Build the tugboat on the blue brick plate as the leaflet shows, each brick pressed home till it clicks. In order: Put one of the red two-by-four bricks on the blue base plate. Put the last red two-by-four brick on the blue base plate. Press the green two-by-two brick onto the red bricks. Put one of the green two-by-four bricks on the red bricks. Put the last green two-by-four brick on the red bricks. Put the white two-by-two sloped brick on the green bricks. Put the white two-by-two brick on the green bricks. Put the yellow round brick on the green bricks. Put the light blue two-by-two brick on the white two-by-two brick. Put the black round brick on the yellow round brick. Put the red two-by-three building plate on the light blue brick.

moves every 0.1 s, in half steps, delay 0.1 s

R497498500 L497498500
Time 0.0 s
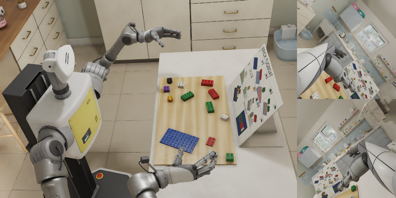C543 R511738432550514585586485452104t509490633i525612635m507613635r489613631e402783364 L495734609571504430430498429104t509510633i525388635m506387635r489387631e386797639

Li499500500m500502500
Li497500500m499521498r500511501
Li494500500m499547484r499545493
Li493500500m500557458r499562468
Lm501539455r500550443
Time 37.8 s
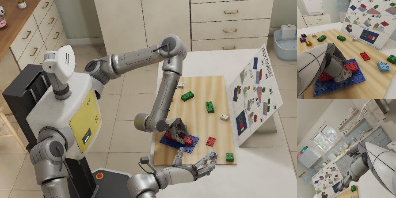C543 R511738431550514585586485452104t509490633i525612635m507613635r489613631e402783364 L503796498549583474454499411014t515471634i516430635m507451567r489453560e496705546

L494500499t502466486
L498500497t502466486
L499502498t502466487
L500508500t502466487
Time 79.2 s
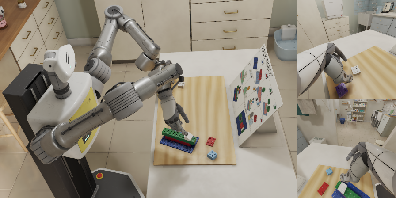C543 R505760482552585494485503401033t513516634i516585635m507547580r489543571e453683445 L497788599548587486472500404033t513483633i516415636m507453580r489456571e422718650

R491446408499464498500
R490454401498464497500e432466379
R491460398499462496500e426478376
R490466397499462496500
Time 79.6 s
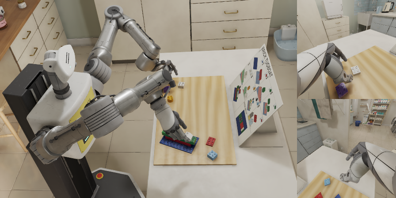C543 R504749463554584508513502401033t513517634i516585635m507547580r489543571e440673419 L497788599548587486471500404033t513483633i516415636m507453580r489456571e422719650

R489472395499464498500
R490478394499464498500
R491484395499464496500
R492490407499468496500
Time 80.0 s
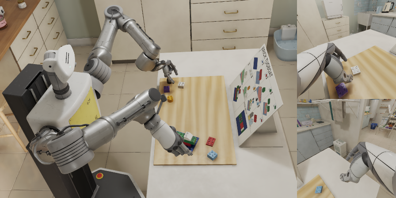C543 R502744442551583523539501408033t513517634i516585635m507547580r489543571e422675391 L497788599548587486471500404033t513483633i516415636m507453580r489456571e422718650

R492494427500474497500e424534429
R495496455499484498500
R498498480
R498498494500498500500
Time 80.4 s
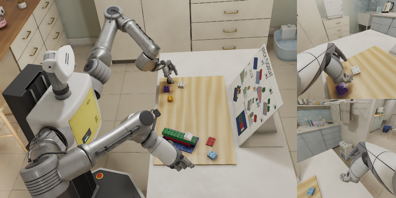C543 R501743429548582530554500416033t513517634i516585635m507547580r489543571e406681375 L496788599548587486472500404033t513483633i516415636m507453580r489456571e422719650

hold
R497500500
L505508496t500498501i500504500
L524528492t501496501i500505500
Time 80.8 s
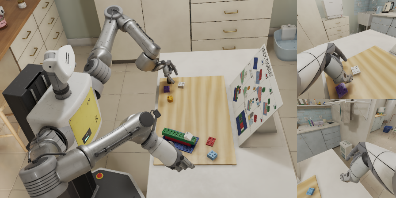C543 R501743429548582531554500416033t513517634i516585635m507547580r489543571e405682374 L497788599548587486472500404033t513483634i516415636m507453580r489456571e422719650

L533542488i500505500
L532542489t501496500i500505500
L521532492t501496500i500506500
L506518495t501496500i500506500
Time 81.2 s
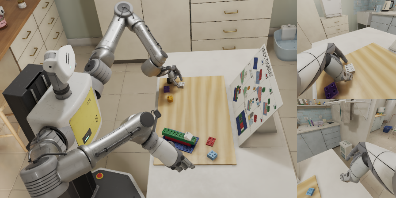C543 R502743429548582531554500416033t513517634i516585635m507547580r489543571e405682374 L504797597548587486472500404025t514479634i516422636m507453580r489456571e435712645

L499506498t501496500i500506500
Lt501495500i500506500
Lt501495500i500506500
Lt500499500i500502500
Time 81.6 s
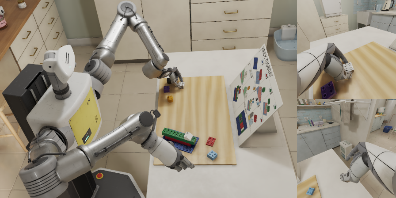C543 R501743429548582531554500416033t513517634i516585635m507547580r489543571e405682374 L504799597548587486472500404017t515474634i516428636m507453580r489456571e440711643

Lt501487497i502514496m500500498r500500499
Lt502473491i504527489m500500496r500500497
Lt504463486i506535484
Lt504464486m500500497r500500497
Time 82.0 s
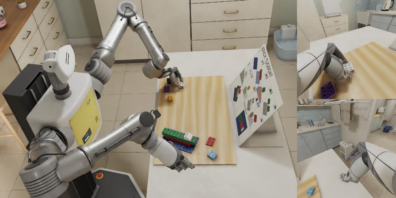C543 R501743429548582531554500416033t513517634i516585635m507547580r489543571e405682374 L504799597548587486472500404014t515472634i516431635m507453577r489456569e440711643

Lt504464486i507535484m500500497r500500497
L499486496t504464486m500500497r500500497
L504468492t504464486m500500497r500500497
L510454473500502500500t504464486m500500497r500499497
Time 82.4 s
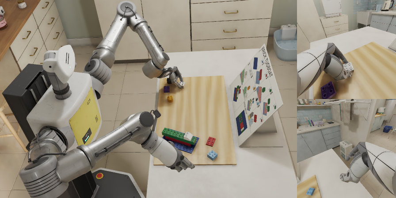C543 R501743429548582531554500416033t513517634i516585635m507547580r489543571e405682374 L505797596548587486472500404014t515472634i516431635m507453574r489456565e439711643

L518448443500504500500t504464486m500500497r500499497
L521450416500506500500t504464486m500500497r500499497e577466457
L516458402500506500500t504464486m500499497r500499498e593462438
L507468397500506500500t504464486
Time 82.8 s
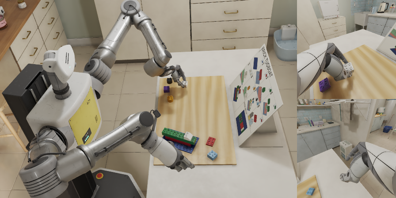C543 R501743429548582531554500416033t513517634i516585635m507547580r489543571e405682374 L508787583547587485469500405014t515472634i516431635m507453570r489455561e447707639

L503470394500506500500t504464486r500499499
L500476394498506501500t504464486
L499480392498506501500t504464486e584466398
L496484392500506500500t504464486e581470393
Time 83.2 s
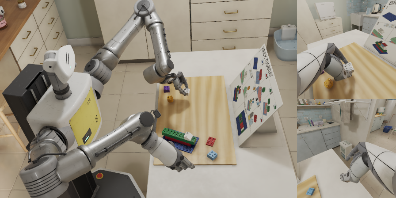C543 R501743429548582531554500416033t513517634i516585635m507547580r489543571e405682374 L509782561546587483465500406014t515472634i516431635m507452568r489454560e467699621

L493486394500506500500t504464486e569478391
L492488393498506501500t504464486e559482391
L490490394498508501500t503464486e549486391
L489492395500508500500t503464486
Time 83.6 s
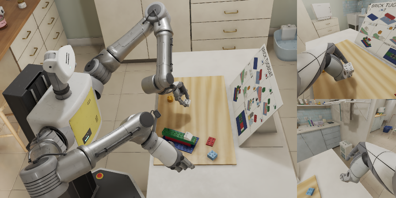C543 R501743429548582531554500416033t513517634i516585635m507547580r489543571e405682374 L508779538545587481462500408014t515472634i516431635m507452568r489454560e482694597

L486494394500508500500t503464486
L481498395498506501500t503464486
L477500396497506500500t503464486
L472506402497506500500t503464486e517508394
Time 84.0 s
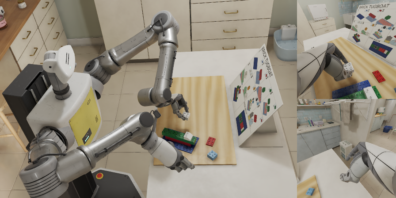C543 R501743429548582531554500416033t513517634i516585635m507547580r489543571e405682374 L505779516544587479458500409014t515472634i516431635m507452568r489454560e490693574

L465512414498506501500t503464486e509508400
L467520440498506501500t503464486
L480530472t503464486
L492528496t503464486
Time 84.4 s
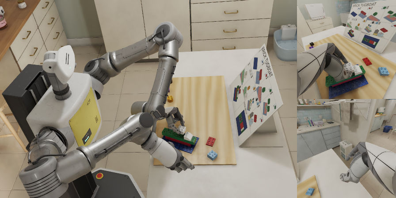C543 R501743428548582531554500416033t513517634i516585635m507547580r489543571e405682374 L499781500543587478455500411014t515472634i516431635m507452568r489454560e492694553

Lt503464486
Lt503464486
Lt503464486
L498500501t503464486
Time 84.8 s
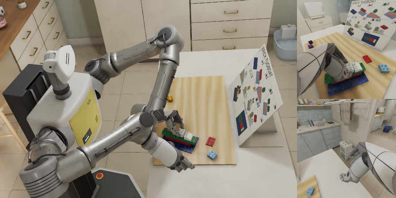C543 R501743429548582531554500416033t513517634i516585635m507547580r489543571e405682374 L498785500543587477454499411014t515472634i516431635m507452568r489454560e493697551

Lt503464486
L500500503t503464486
L499500506t503464486
L499500506t503464486
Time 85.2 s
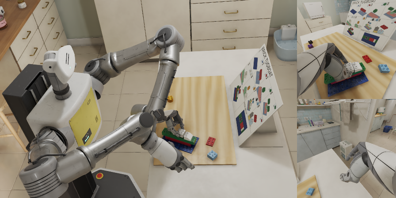C543 R501743428548582531554500416033t513517634i516585635m507547580r489543571e405682374 L499785500543587477454499411014t515472634i516431635m507452568r489454560e494697551

Lt503464486
L500500503t503464486
Lt503464486
Lt503464486
L500502500500500497500t503464486
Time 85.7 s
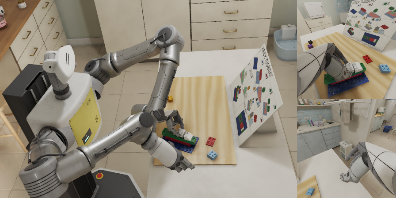C543 R501743428548582531554500416033t513517634i516585635m507547580r489543571e405682374 L499786500543587477454499411014t515472634i516431635m507452568r489454560e494697551

L503506498498502494500t503464486
L504506499t502464486
L501504502t502464486
L497502502t502464486
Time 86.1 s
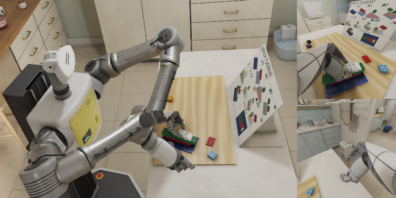C543 R501743428548582531554500416033t513517634i516585635m507547580r489543571e405682374 L499787499545586476453500412014t515472634i516431635m507452568r489454560e494698550

L495502504t502464486
Lt502464486
L497500500t502464486
L499500498t502464486
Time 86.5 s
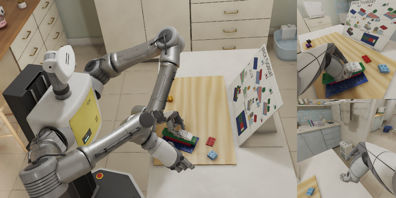C543 R501743428548582531554500416033t513517634i516585635m507547580r489543571e405682374 L499787500545586476453500412014t515472634i516431635m507452568r489454560e494698550

L502500499t502464486
L503500500t502464486
L502500503t502464486
L501500504t502464486
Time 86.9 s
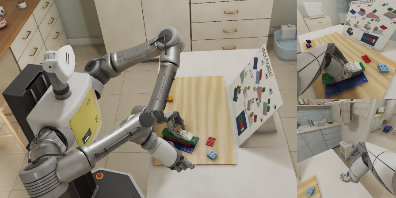C543 R501743429548582531554500416033t513517634i516585635m507547580r489543571e405682374 L500787499545586476453500412014t515472634i516431635m507452568r489454560e494699550

L497500507t502464486
L496504505t502464486
L497510502t502464486
L497516500t502464486
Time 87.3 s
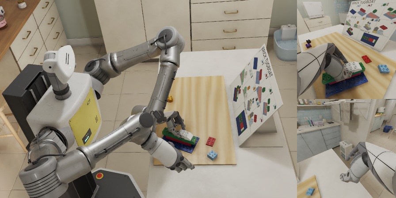C543 R501743428548582531554500416033t513517634i516585635m507547580r489543571e405682374 L500787500545586476453499412014t515472634i516431635m507452568r489454560e494699550

L498520501t502464486
L498518501t502464486
Lt504464486
Lt504464486
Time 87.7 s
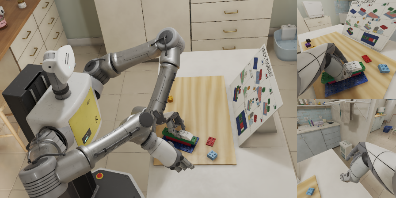C543 R501743428548582531554500416033t513517634i516585635m507547580r489543571e405682374 L500788500546585475453500412014t515471634i516431635m507452568r489454560e495700549

Lt504465486
Lt503468488i506532486
L498512501t501485496i502515495
L498504501t500501500i499500500
L498500501i499500500
Li501500500
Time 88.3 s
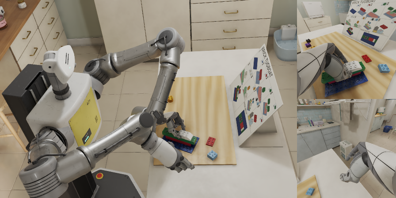C543 R501743428548582531554500416033t513517634i516585635m507547580r489543571e405682374 L500788499545586476453500412016t515473634i516429635m507452568r489454560e495700550

L497496502t500501500i501500500
L497492502t500501500i500499500
L498476504t499505500i499495500m500500502r500501502
L497458507t499507500i500491500m500501506r500501505
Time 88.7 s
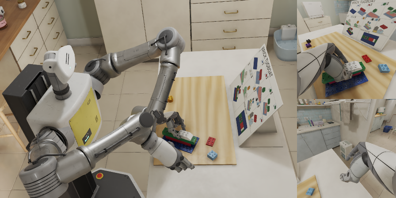C543 R501743428548582531554500416033t513517634i516585635m507547580r489543571e405682374 L499787500545586476453500412019t514474634i516427636m507452568r489454560e494699550

L491456529500494500500t499508500i500490500m499502508r500501506
L482468560500486500500t499506500i500492500m499501508r500501506e486470542
L474484587500478503500r500501505e480462544
L469496601500472503500m500499503r500501504e485472550
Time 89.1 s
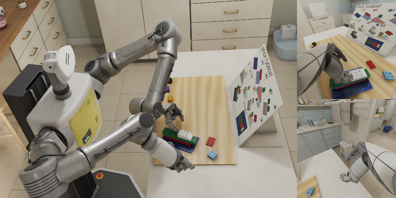C543 R501743428548582531554500416033t513517634i516585635m507547580r489543571e405682374 L497780508546586478459499409032t513483634i516416636m507454578r489456568e492693556

L468504607502470503500e493494559
L469510608502470503500e496510567
L469512608502470503500m500500501r500500501e497514571
L468514607502470503500e495516572
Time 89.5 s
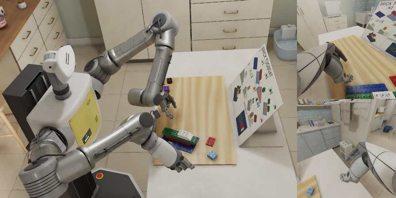C543 R501743428548582531554500416033t513517634i516585635m507547580r489543571e405682374 L491781530548587488478499402034t513484634i516415636m507453580r489456571e489690569

L467516605504468505500e493520576
L469518604504468505500e488520583
L470520603502470503500e482524584
L471520600502472503500e475524589
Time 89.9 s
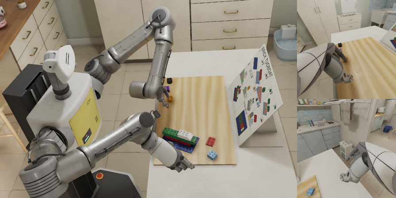C543 R501743429548582531554500416033t513517634i516585635m507547580r489543571e405682374 L485784552547588499500499400034t513484634i516415636m507453580r489456571e487693585

L475518585502476503500e473520576
L481516563501482502500e474488536
L488508535501488502500e482470503
L492500513e493480493
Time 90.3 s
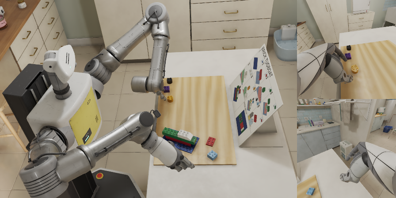C543 R501743429548582531554500416033t513517634i516585635m507547580r489543571e405682374 L481788569546589506514499401034t513484634i516415636m507453580r489456571e481695600

Le501494494
L498500501
Li500501500
L511514502t500497500i500505500
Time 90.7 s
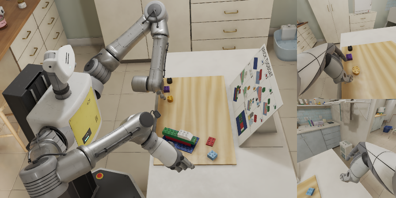C543 R501743429548582531554500416033t513517634i516585635m507547580r489543571e405682374 L480788569545589507516500401034t513484634i516415636m507453580r489456571e480692599

L528534505t500496500
L536544506i500506500
L531544505t500497500i500506500
L520530503t500497500i500506500
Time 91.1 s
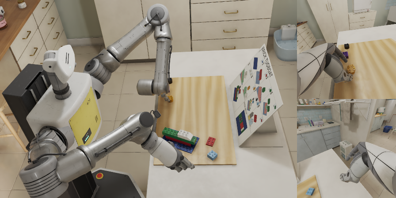C543 R501743429548582531554500416033t513517634i516585635m507547580r489543571e405682374 L486795570544589508516500401028t513481634i516421636m507453580r489456571e483696599

L508516501t501496500i500506500
Lt501496500i500506500
Lt501496500i500507500
Lt500496500i500507500
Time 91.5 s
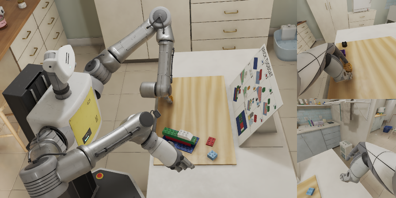C543 R501743429548582531554500416033t513517634i516585635m507547580r489543571e405682374 L488799570545589507516500401019t514476634i516428636m507453580r489456571e485700598

Lt501496500i501507499
Lt501490498i502511497m500500499r500500499
Lt502476493i504523491m500500497r500500497
Lt504464487i506534484m500500496
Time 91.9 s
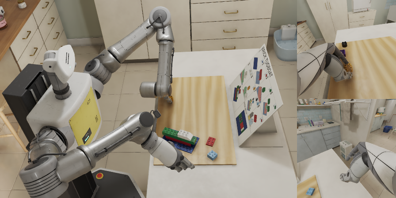C543 R501743429548582531554500416033t513517634i516585635m507547580r489543571e405682374 L488799570545589507516500401016t514475634i517432636m507453580r489456571e484699598

Lt504464486i506534483r500500497
Lt504463486i506535483m500500497r500500497
Lt504463486m500500497r500500497
Lt504463486m500500497r500500497
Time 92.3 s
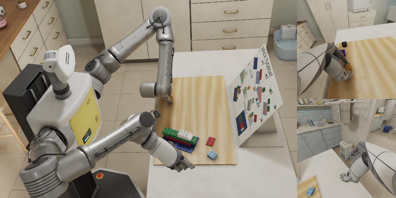C543 R501743429548582531554500416033t513517634i516585635m507547580r489543571e405682374 L488799570545589507516500401014t515473634i517432636m507453575r489456566e484699598

L497498500t504463486m500500497r500499497
Lt504463486m500500497r500499497
Lt504463486m500500497r500499497
Lt504463486m500500497
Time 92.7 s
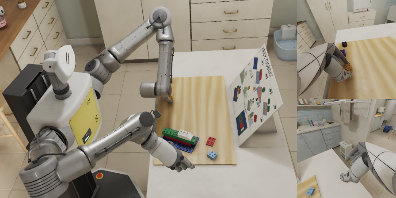C543 R501743429548582531554500416033t513517634i516585635m507547580r489543571e405682374 L488799570545589507516500401015t515473634i517432636m507453571r489455562e485699598

L497498500t504463486m500499497r500499498
L499492498t504463486r500498499
L505476494t504463486
L513462481500504500500t504463486
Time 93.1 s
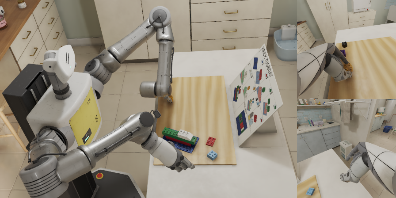C543 R501743429548582531554500416033t513517634i516585635m507547580r489543571e405682374 L488798570545589507516500401015t515473634i517432636m507452568r489453560e484699598

L521454453500514500500t504463486e495464472
L528454426500524500500t504463486e504462448
L525462408502528499500t504463486e516468430
L518470401500528500500t504463486e517476421
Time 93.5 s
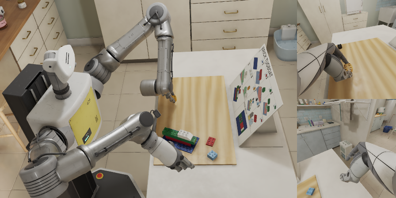C543 R501743429548582531554500416033t513517634i516585635m507547580r489543571e405682374 L493789558545589502504500400015t515473634i517432636m507452568r489453560e483692594

L511476399499528498500t504463486e517480417
L506478399499528498500t504463486e515484418
L502484400500528500500t504463486e512486417
L498486398498530501500t504463486e508490418
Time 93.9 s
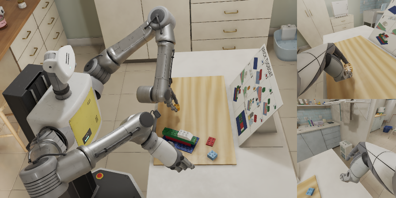C543 R501743429548582531554500416033t513517634i516585635m507547580r489543571e405682374 L496784537545589494484501401015t515473634i517433636m507452568r489453560e486688576

L493490397497530500500t504463486e505492418
L488492401497528500500t504463486
L480498406500526500500t504463486
L473504421500524500500t504463486
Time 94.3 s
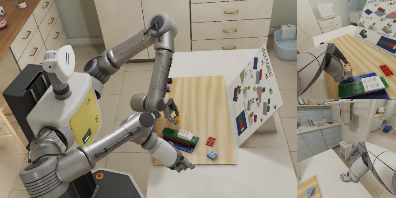C543 R501743428548582531554500416033t513517634i516585635m507547580r489543571e405682374 L494782515542589485465501406015t515473634i517433636m507452568r489453560e488685558

L473514453497516500500t504463486
L480516482497510500500t504463486
L489512498t505463486
Lt505463486
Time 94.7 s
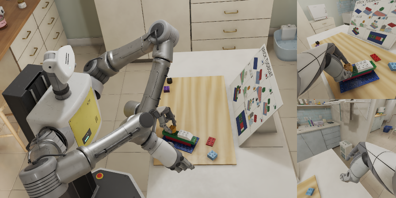C543 R501743428548582531554500416033t513517634i516585635m507547580r489543571e405682374 L490785505541589480455501411015t515473634i517433636m507452568r489453560e488687546

Lt505463486
L500498503t505463486
Lt505463486
Lt505463486
Lt505463486
L500498503t505463486
Lt505463486
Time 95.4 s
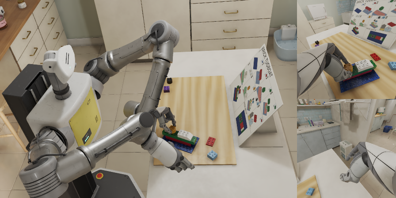C543 R501743428548582531554500416033t513517634i516585635m507547580r489543571e405682374 L490785505541589480455501411015t515473634i517433636m507452568r489453560e488687546

Lt505463486
L498500504t505463486
Lt505463486
L500502503t505463486
L498506501497504500500t505463486
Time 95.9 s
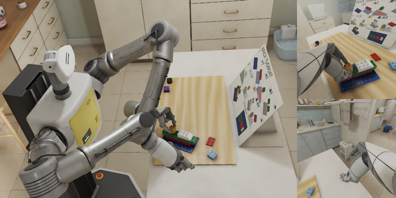C543 R501743428548582531554500416033t513517634i516585635m507547580r489543571e405682374 L490785506541589480455501411015t515473634i517433636m507452568r489453560e488687546

L497508502t505463486
L498506504t505463486
L497504502t505463486
L495500504t505463486
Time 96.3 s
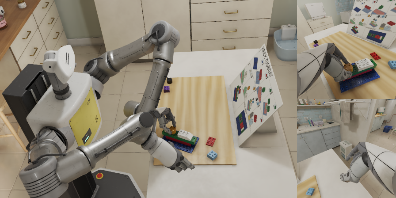C543 R501743428548582531554500416033t513517634i516585635m507547580r489543571e405682374 L490787506540589478453500412015t515473634i517433636m507452568r489453560e489688546

L494500502t505463486
L497500500t505463486
L500500497t505463486
L503500498t505463486
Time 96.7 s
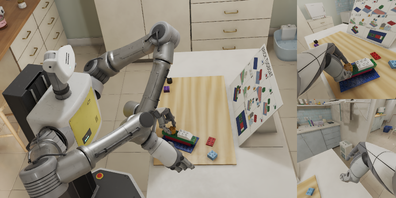C543 R501743428548582531554500416033t513517634i516585635m507547580r489543571e405682374 L489787506540589478453500412015t515473634i517432636m507452568r489453560e489689546

L503498500t505463486
L504500505t505463486
L500500507t505463485
L497500507t505463486
